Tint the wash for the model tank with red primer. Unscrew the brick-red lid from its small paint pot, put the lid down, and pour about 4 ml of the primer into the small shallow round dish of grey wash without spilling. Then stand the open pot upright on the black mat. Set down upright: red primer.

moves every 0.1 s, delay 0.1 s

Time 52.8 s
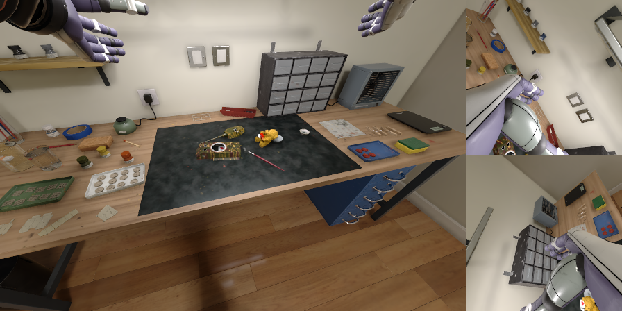C541 R563490364465510593586542528093t515490622i521603619m504605623r487605619l472601598e617524290 L449500346552513584582465455093t515510622i521397619m504395623r487394619l472399598e394545277

hold
R500503500e499505502 L500503500e507511505
R500510501e497515505 L500510501e520531515
R500520502e497525508 L500520502e530546521
R500526502499500500500e498529508 L500526502e534551522
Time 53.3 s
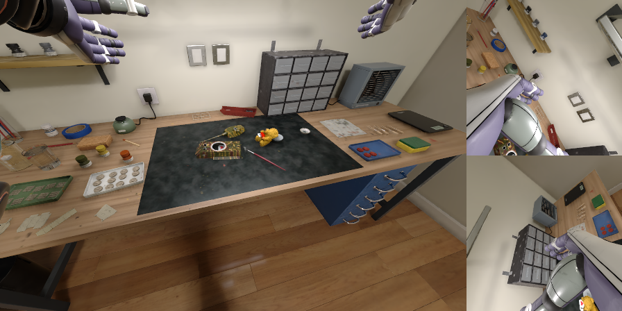C541 R563491363465510593586542528093t515490622i521603619m504605623r487605619l472601598e616526290 L449501345552513584582465455093t515510622i521397619m504395623r487394619l472398598e401553281

R500526500e499529506 L500527500e535550520
R500523499e499527506 L500524499e535545519
R500521499e499526506 L500520499e536538519
R500515498501500500500e497523508 L501514499e533529520
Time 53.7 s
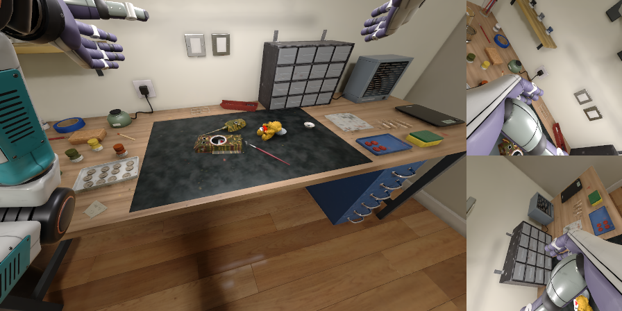C541 R564491360465511593586542528093t515490622i521603619m504605623r487605619l472601598e617528289 L450502342552513584582465455093t515510622i521397619m504395623r487394619l472398598e417563286

R500506497e497515507 L501506498e519514515
R500499497
L500498498
hold
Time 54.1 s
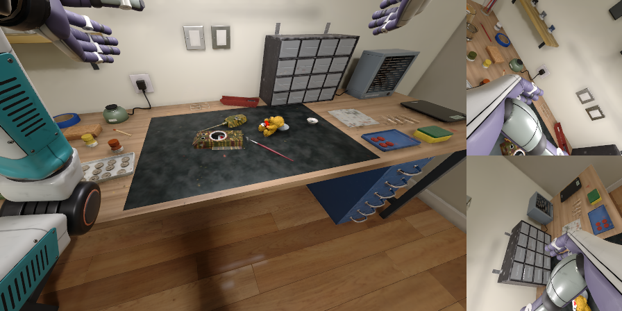C541 R565488357465510593586541529093t515490622i521603619m504605623r487605619l472601598e616528290 L451499340552513584582465455093t515510622i521397619m504395623r487394619l472398598e422562288

R500502501 L500501500
hold
Rm500498500
Ri498500500m500480500r500490503l500497501
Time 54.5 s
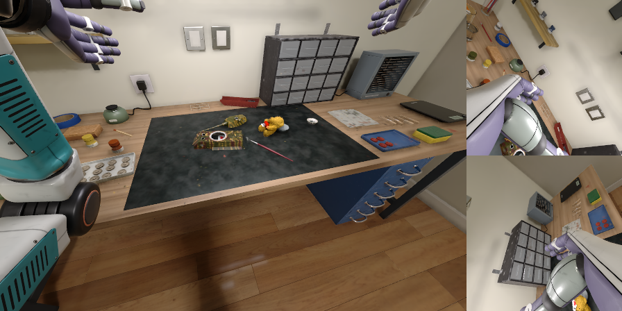C541 R564489358465510593586542528093t515490622i521603619m504605623r487605619l472601598e616528290 L450499340552513584582465455093t515510622i521397619m504395623r487394619l472398598e422563288

Ri496500500m500457492r500466500l501481506
Ri495500500m502442473r502439482l505453501
Rm502456468r503440460l509439479
Rm502477478r505465464l509453468
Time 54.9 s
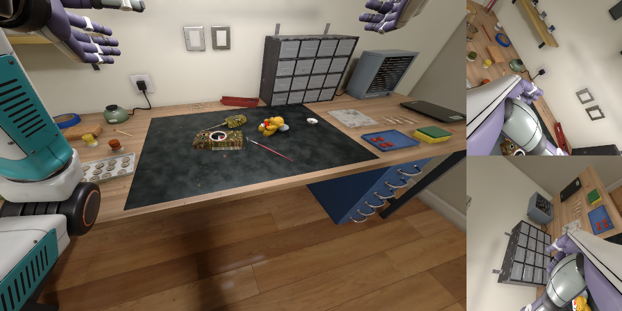C541 R564489358465510593586542528070t515490622i516603619m505546601r489544604l475555600e616528290 L450500340552513584582465455093t515510622i521397619m504395623r487394619l472398598e422563288

Rr503488479l506479475
Rm500496493r500497494l503495486
Rr500498493
Rl501499496
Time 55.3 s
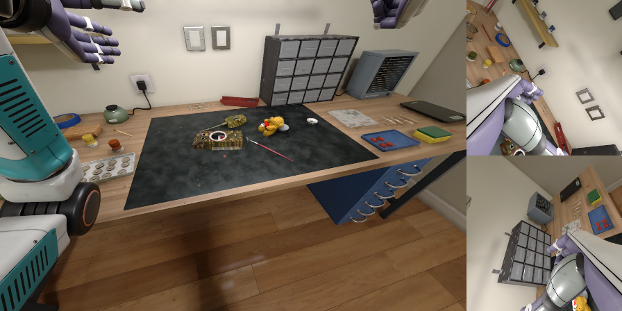C541 R564489358465510593586542528066t515490622i516603619m506537588r491532582l482533572e616528290 L450500340552513584582465455093t515510622i521397619m504395623r487394619l472398598e422563288

Li501500500r500511503l500503501
Li502500500m501500500r500534501l501519506
Li502500500m502500500r502561482l505547501
Lr504560460l509561479
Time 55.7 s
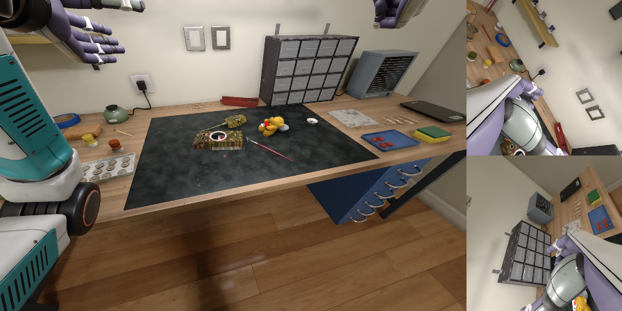C541 R564489358465510593586542528065t515490622i516603619m506537587r491532579l482532570e616528290 L450500340552513584582465455093t515510622i523397619m505395623r486431620l473420605e422563288

Lr505535464l509546470
Lr503511476l506521475
Lr500502491l503506486
Rt500501500 Lt500499500m500501500r500502494l502502493
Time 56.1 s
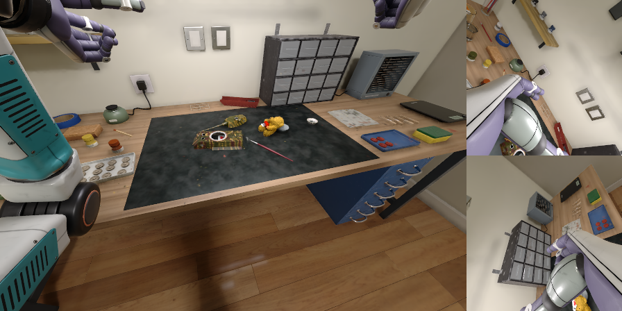C541 R564489358465510593586542528065t515490622i516603619m506537587r491532579l482532570e616528290 L450500340552513584582465455093t515510622i523397619m506395623r492467582l481467575e422563288

R498501499500499500500t500504500i499496501 L499501500500501501500t500496500i500503501m500504500
R495504498500498499500t500508500i499493502 L496503501501503503500t500492500i500507502m500507500
R491508498501496498500t500510500i500491502 L493506502501506506500t500490500i500509503m500510500
R487511497501494497500t500511500i500492502 L490509503501509508500t500489500i500507502m500511500
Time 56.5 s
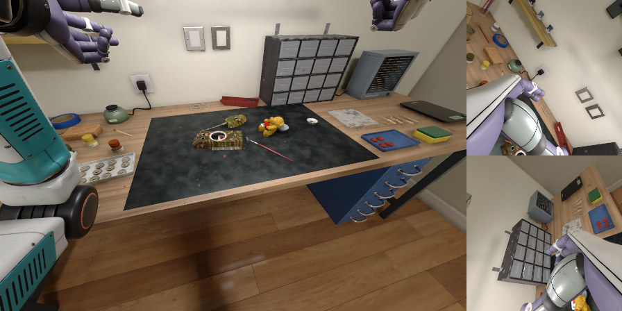C541 R562491357462510592586540532054t515498622i515597620m506537587r491532579l482532570e617529289 L449501340555515582581469450085t515502622i523403621m506402623r491468579l482468571e420565286

R483515496501492496500t500511500i500493502 L487512505501512511500t500489500i500507502m500511500
R479519495501490495500t500511500i500495501 L483515507502514514500t500489500i500508501m500511500
R475522495501488495500t500510500i500493501 L481517507503516515500t500491500i500509501m500511500
R472524494501486494500t500507500i500492501 L481517507503517516500t500493500m500505500
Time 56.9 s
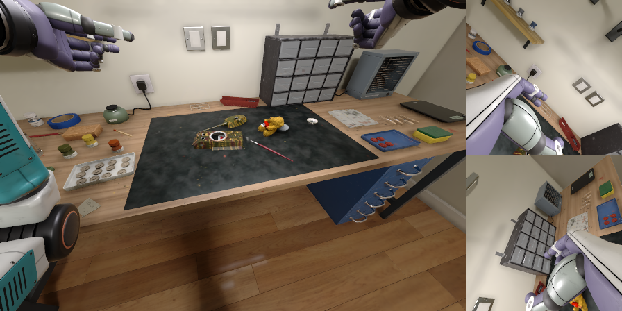C541 R553499355450512586583534544037t515511622i515588622m506537587r491532579l482532570e619532286 L443508343567525569574486434060t515489622i523413623m506416623r491468579l482468571e411572277

R471526494501486493500t500505500i500491501 L481517508502517516500t500495500i500505500m500505500
R471526494501486494500t500497500i500489500m500499499 L481518508502517516500i500504500
R470526494501486494500t500492500i500499500m501500500 L481518508502517516500t500501500i500504500
R470526494501486493500t500496500i500499500 L482517508503517516500t499500500i500503500
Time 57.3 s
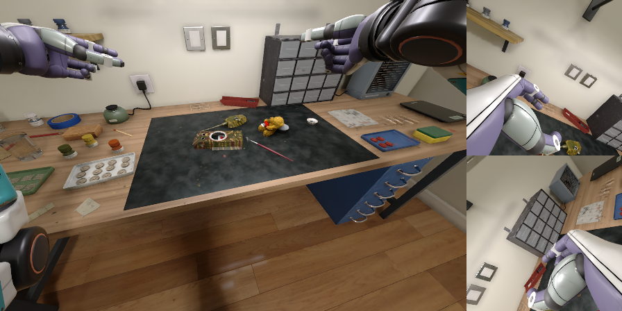C541 R539511352434516574575525562031t515511622i516578623m506536587r491532579l482532570e620535284 L435516346575541551555504416050t515485622i523419623m506421623r491468579l482468571e402574268

R470526494501485493500t500502500i499501500 L482517508503517517500t500501500i500501500m500501500
R471526494501485494500t500505500 L482518508502517517500t500494499i500503500m500504499r500501497l501500498
R471526494501486494500t500506500 L483518507502517517500t500499500i500501500m501500500r500500499l501500500
R470526495501486494500t501510499i501490500m500499498r500499498l501500499 L483517508503517516500m501498500l500500501
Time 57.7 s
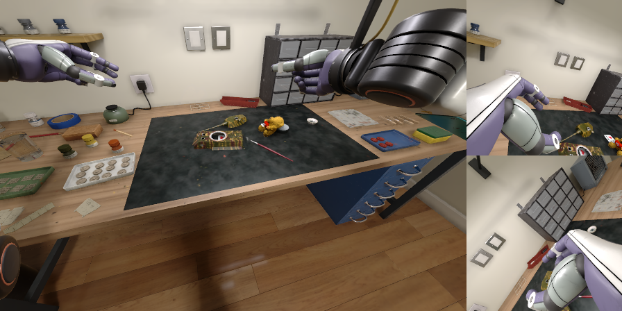C541 R526522349422522558562517577029t515514622i515579623m507537587r491532579l482532570e620540284 L427525349574558533528518406045t515482622i523421623m506423623r491469577l482468570e396571264

R469525495502486494500t500499500i501500500m499500499r500500499l501500500 L483517508503517516500
R470526495502486494500t500499500i500502500m499500500l500500501 L484517508502517517500m500499500
R470526494501486493500t499498500 L484518507502517517500
R470525494501486493500m500500501 L483518507503517517500
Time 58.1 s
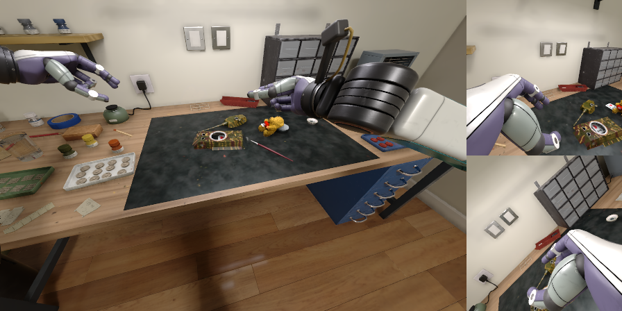C541 R512534346414529541545510589027t515516622i515578623m506536586r491532578l482532570e616546287 L420533352564575517498524403048t515484622i523421623m507421623r491468578l481468571e393565265

R469525495501486494500 L483518508503517517500
R470526495501486494500e489510509 L484517508503517517500
R470526495501486494500 L485518507502516517500
R469525494502486494500 L485518506502516516500
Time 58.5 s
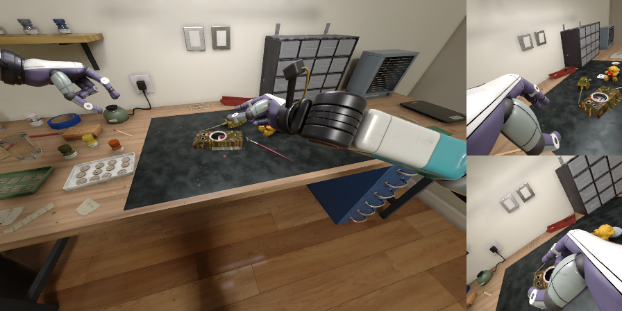C541 R498546344410537523526505596026t515516622i515578623m506536587r491532578l482532570e611551291 L412542355547588506467524408048t515484622i523421623m507421623r491468578l481468571e393557269

R470526495501486494500 L484518507503517516500
R471527495501486494500 L484518507503518517500
R471527495501487494500 L485519507502517517500
R472528495501488494500 L486520507502517517500
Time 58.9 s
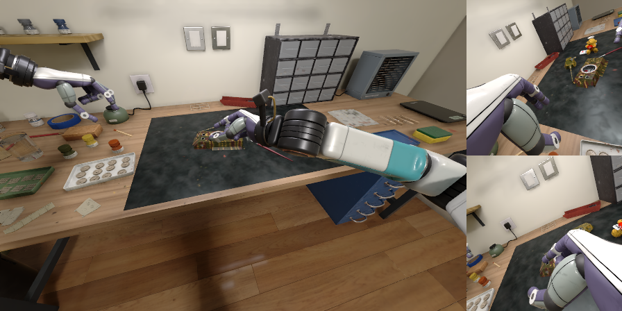C541 R485558341411545505506501600026t515516622i515578623m506536587r491532578l482532570e604556296 L404551358525597499440515421048t515484622i523421623m507421623r491468578l481468571e394550274

R476528496501489495500 L485522506503517516500
R482527496501491496500 L486524505503516516500
R489524497501495498500 L489526504502512512500
R496521499e498507498 L494526503501507507500
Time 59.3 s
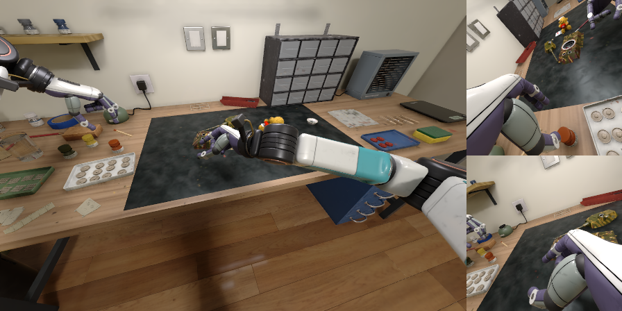C541 R477570339413550494493500600026t515516622i515578623m506536587r491532578l482532570e599561298 L397562360503600499422502438048t515484622i523421623m507421623r491468578l481468571e396546277

R500516500e500504497 L498522501501503504500
R501511500e500504497 L500515500
R500506499e500503498 L500508499
Re499501500
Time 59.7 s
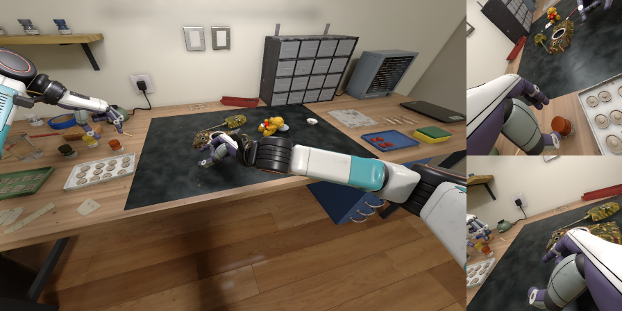C541 R477576339413550494493500600026t515516622i515578623m506536587r491532578l482532570e599563297 L397569360500600500420500440048t515484622i523421623m507421623r491468578l481468571e396549276

hold
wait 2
L500499500
L500498500
R501498499
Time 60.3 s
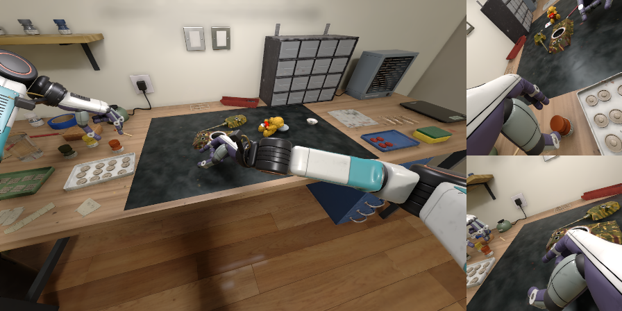C541 R477576339413550494493500600026t515516622i515578623m506536587r491532578l482532570e599563297 L397569360500600500420500440048t515484622i523421623m507421623r491468578l481468571e396549276

hold
R500499500
hold
hold
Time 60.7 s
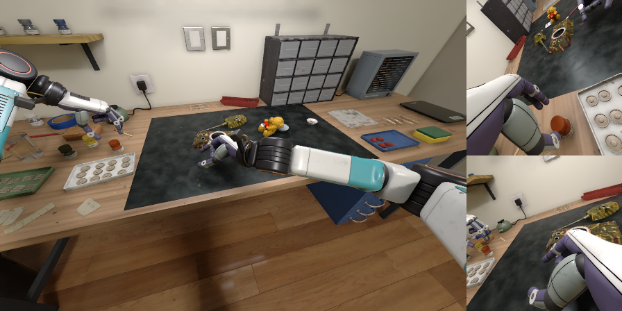C541 R477576339413550494493500600026t515516622i515578623m506536587r491532578l482532570e599563297 L397569360500600500420500440048t515484622i523421623m507421623r491468578l481468571e396549276

L500503500
L500508500
L501514501
L501517501
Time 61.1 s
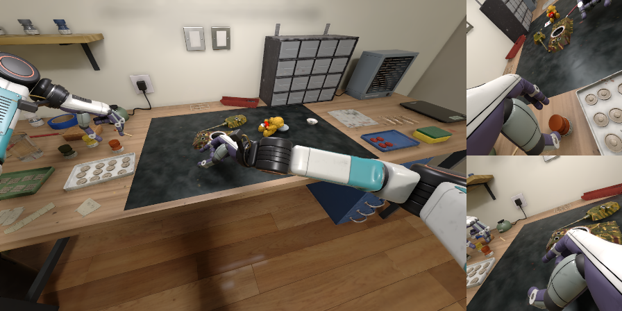C541 R477576339413550494493500600026t515516622i515578623m506536587r491532578l482532570e599563297 L397572361500600500420500440048t515484622i523421623m507421623r491468578l481468571e396551276

L500517501
L500512500
L500506499
hold
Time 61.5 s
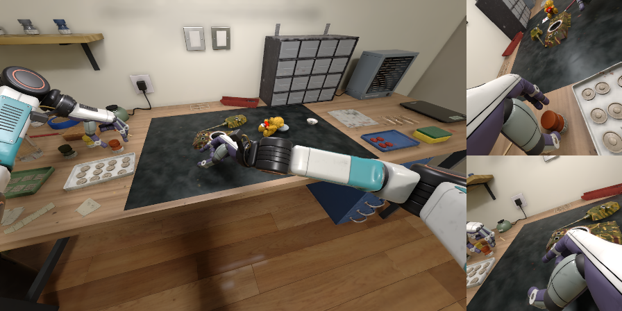C541 R477576339413550494493500600026t515516622i515578623m506536587r491532578l482532570e599563297 L397578361500600500420500440048t515484622i523421623m507421623r491468578l481468571e397553275

L500500500
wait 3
Lt500498500i500502500m500502500
Lt500495500i500504500m500505500
Li500505500
Li500505500m500505500
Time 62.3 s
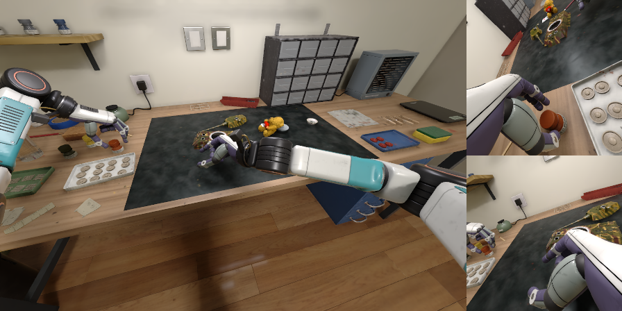C541 R477576339413550494493500600026t515516622i515578623m506536587r491532578l482532570e599563297 L397578361500600500420500440041t515480622i523425623m507425623r491468578l481468571e397553275

Lt500496500i500506500m500505500
Lt500496500i500505500m500505500
Lt500495500i500506500m500505500
Lt500495500i500506500m500505500
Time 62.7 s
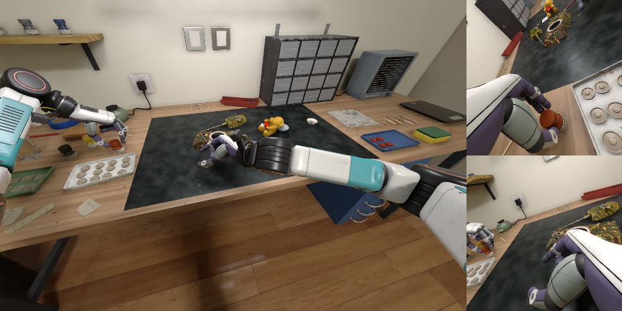C541 R477576339413550494493500600026t515516622i515578623m506536587r491532578l482532570e599563297 L397578361500600500420500440030t515476622i523431623m506431623r491468578l481468571e397553275

Lt500495500i500506500m500505500
Lt500495499i500506499m500505500
Lt500500499i500501500m500505500
Lt500496499i500503500m500501500
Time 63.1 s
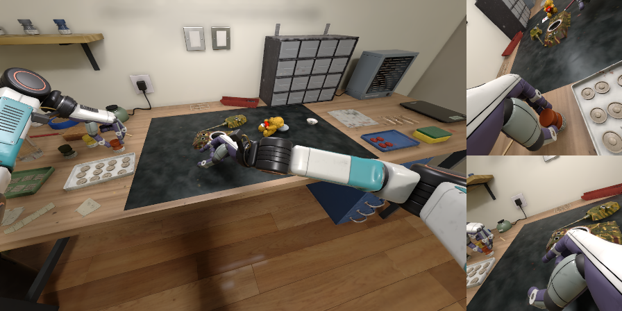C541 R477576339413550494493500600026t515516622i515578623m506536587r491532578l482532570e599563297 L397578361500600500420500440024t515475623i524435623m507436623r491468578l481468571e397553275

Lt501490498i500504500m500502499r500501498l501500499
Lt501487497i499506499m500503498r500501496l502501496
L501498499
L504494498500502500500r500501496l502501496
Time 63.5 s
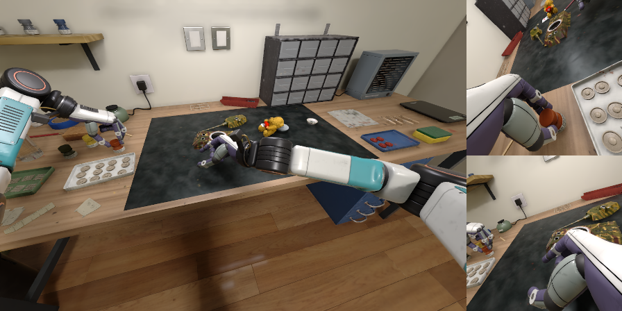C541 R477576339413550494493500600026t515516622i515578623m506536587r491532578l482532570e599563297 L397578361500600500420500440023t514473622i524436623m507436623r492469575l482469567e397553275

L508489497500505500500t502489497r500501496l502500496
L514483495500507500500r500501496l502500496
L520479493500510500500i499506499r500501496l501501496
L529477490500515500500t502488497m499505499r500501496l501501496
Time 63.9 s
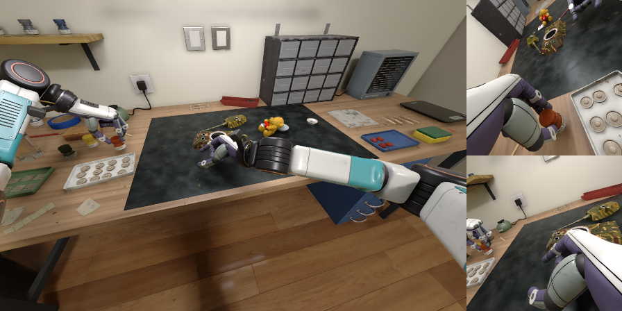C541 R477576339413550494493500600026t515516622i515578623m506536587r491532578l482532570e599563297 L403572359500600500414500448023t515473622i524436623m507436623r492470571l484470562e397552277

L537480487499519500500t502487496i499507498m499505498r500501496l500500497
L543487485499522499500t502486496r500501496e506499505
L546494484500524499500i499508498m500505498r500501496l500499498e500496502
L547498483500524500500r500500496e498493501
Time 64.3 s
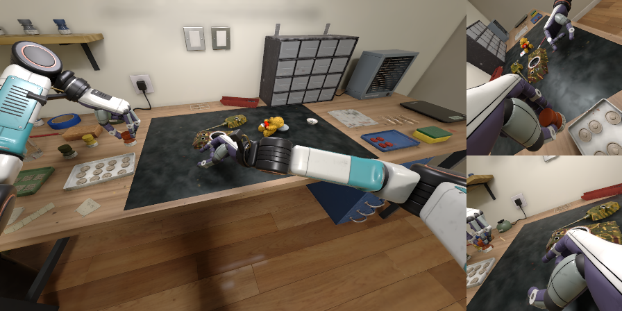C541 R477576339413550494493500600026t515516622i515578623m506536587r491532578l482532570e599563297 L421566353500600500402500478022t515473622i524436623m506436623r492472567l483470559e399551279

L547499483500524500500l500499499e500490503
L548499483500525499500e505491507
L548500483499525499500r500500497e509492510
L548500484499524499500e511490512
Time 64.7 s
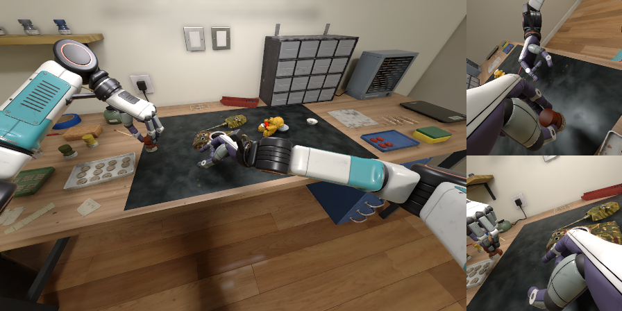C541 R477576339413550494493500600026t515516622i515578623m506536587r491532578l482532570e599563297 L441566346500600500401500515022t515473622i524436623m506436623r492471565l483469557e401547281

L546500485500523499500e513490512
L542502485500522499500e514491512
R500501499500500499500 L536507487500519500500e514496511
R497503499500500497500 L526515491500513500500
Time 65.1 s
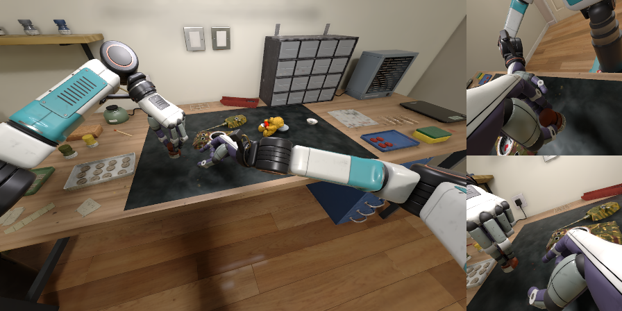C541 R477576339414550494493500600026t515516622i515578623m506536587r491532578l482532570e599563297 L460568340500600500411500546022t515473622i524436623m506436623r492472564l483469557e406544286

R494504499500500495500 L517519494500508499500
R491508500500500493500 L509520496500505499500
R489510500501500491500 L505517498
R487512500501500490500 L502513499500501500500
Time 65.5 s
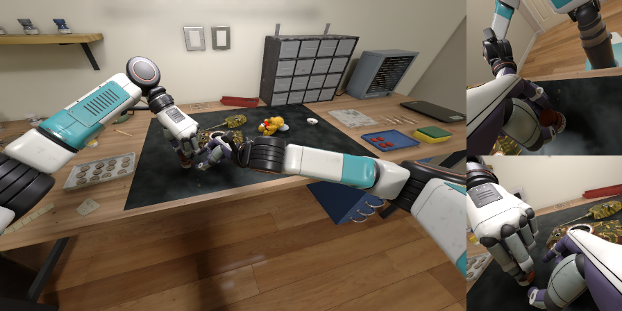C541 R473580339419559494493500600026t515516622i515578623m506536587r491532578l482532570e594563301 L465576338500600500416500554022t515473622i524436623m506436623r492472564l483469557e409548287

R486511500501500490500 L501507499
R486509499500500492500 L501503499
R487507499500500494500
R489504499 L500499500
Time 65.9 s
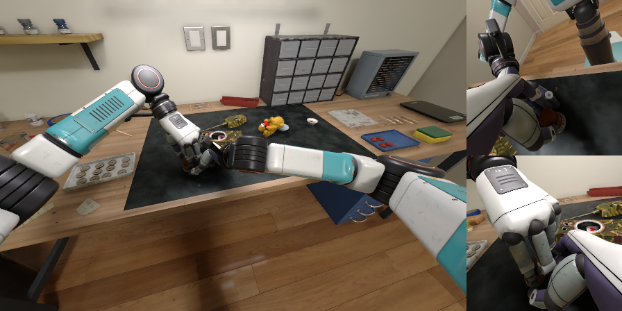C541 R468584339427568495493500600026t515516622i515578623m506536587r491532578l482532570e586563306 L465578338500600500416500554022t515473622i524436623m506436623r492472564l483469557e409549287

R492502499
hold
hold
Ri500502500 Lt501485496
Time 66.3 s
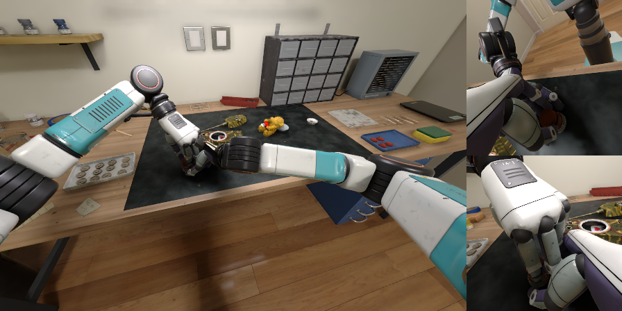C541 R466584339427568495493500600027t515516622i515578623m506536587r491532578l482532570e584564306 L465578338501600500416500554022t516473622i524436623m507437623r492472564l483469557e409549287

Rt500504500i500499500 Lt502476492i498513497m499509496r499499500l501500502
Ri500498500 Lt503468486i497518495m499513493l501500501
Lr500500499
Rt500503500 Lt504467486i497518495m499514494
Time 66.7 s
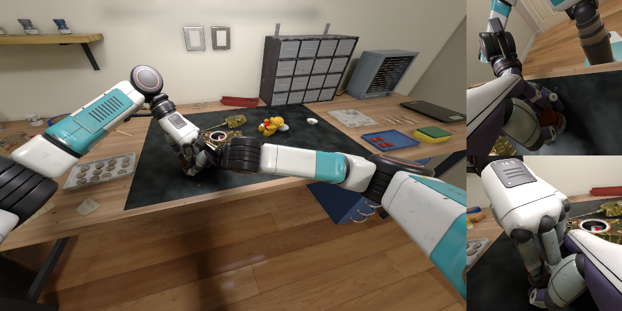C541 R466585339427568494493500600024t515518622i515577623m506536587r491532578l482532570e584564306 L465578338501600500416500554020t515473622i523437623m506438622r492471565l483469557e409549287

Ri500498500
Rt500499500i500496500
Rt500498500i500493500
Ri500493500
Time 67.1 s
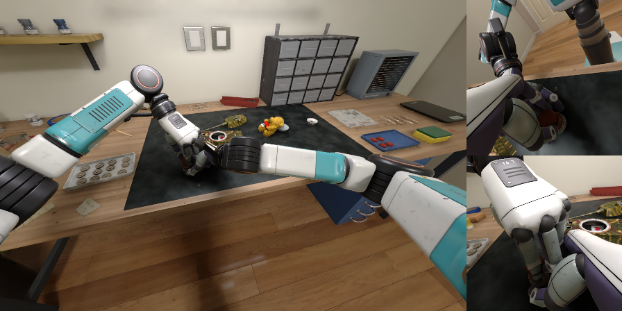C541 R466585339427568495493500600022t515518622i515573623m506536587r491532578l482532570e584564306 L465578338501600500416501554020t515473623i523438623m506439623r492471564l483469557e409549287

Ri500492499
Ri500493499
hold
Rt500505500m500500499l501500500
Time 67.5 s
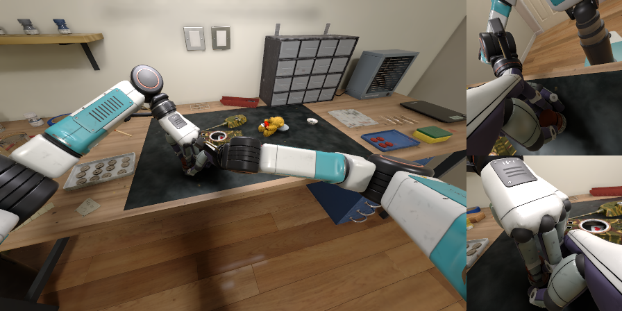C541 R466585339427568495493500600019t516517622i515566623m506536587r491532578l482532570e584564306 L465578338501600500416500554020t515473623i523438623m506439623r492471564l483469557e409549287

Rt501516497i502487497m500499496r500499496l501500498
Rt502527493i504476493m500498496l502499496
Rt502528490i505471490m500498496r500499496 Lt503466485m500512494l501500500
Rm500498496r500499496l502499496
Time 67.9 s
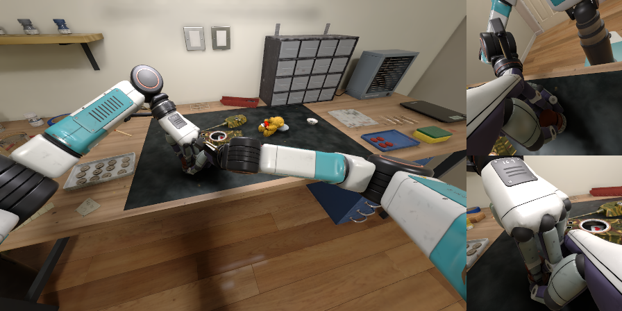C541 R466585339427568495493500600011t516524621i516564622m506535583r491531575l483531567e584564306 L465578338501600500416501554020t515473623i523438623m506439623r492471564l483469557e409549287

Rt502527490i505469489m501498496r500499496l501499496 L501500500500491500500
Rm501499496r500499496l501499496 L501501500500478500500
Rt503526490m500499496r500499496l501500496 L501501500500468501500
Rm500499496r500499496l501500497 L501501500500462501500e474506478
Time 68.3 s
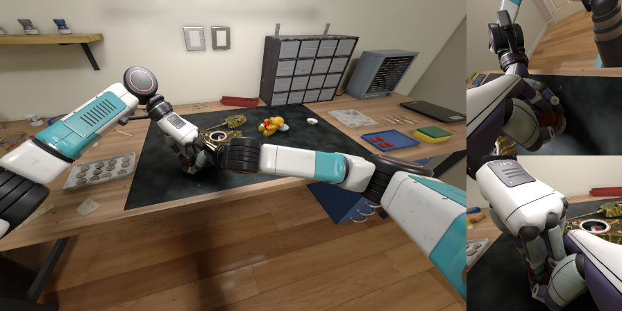C541 R466584339427568495493500600009t514525621i516565623m507533578r491529571l483530561e584564306 L465578338500600500404500529020t510473622i523438623m507437623r492471564l483469557e404552282

Ri505468488m500499496r500499496l501500497 L500501500500462500500t509467486i498515496m499515493
Rm500499496r500499496 L500501500500466499500t512467485
L500500501500474499500t514467485m498517492
Rt505525491m500500497r500500496l500501499 L500500501500481499500
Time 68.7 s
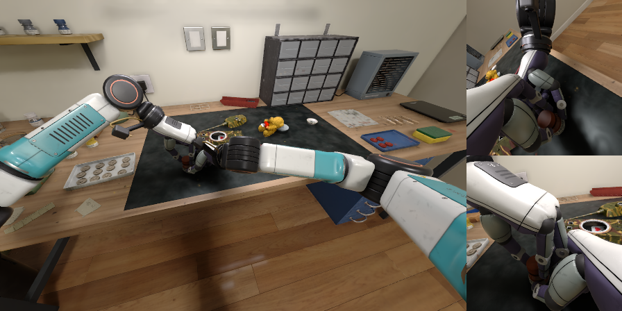C541 R466585339427568495493500600008t514525620i517565623m507532573r492528567l484530558e584564306 L465578338500600500402500481019t508473622i524440622m507437623r492471564l483469557e395553274

L500500501500488500500t515466485
hold
Rt506526491i504469489m500500498r500500497 Lm499515493
hold
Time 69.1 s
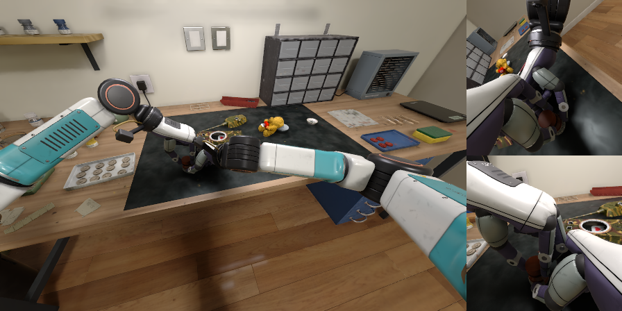C541 R466585339427568494493501600009t514524621i517564623m507532571r492528565l483531557e584563306 L465578338500600500404500471020t513474622i524439623m506438622r492471564l483469557e394554273

R500500500500500500500
Rt506529489i505471489 Lm500513494
hold
hold
